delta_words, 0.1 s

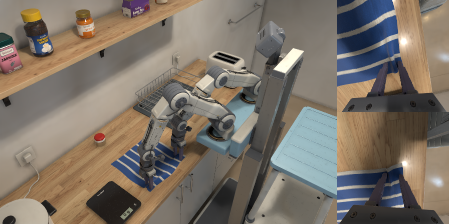R 43 1166 1017, 0 100 -1, 64 0 -77, 35. L -108 1166 829, 0 100 0, 63 0 -77, 28. Camera 1180, -1 64 77, 100 1 0

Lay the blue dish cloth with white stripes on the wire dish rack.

R right 2 down 4 near 1 tipaway 0 close 9 L left 1 down 4 away 2 tipaway 0 close 6
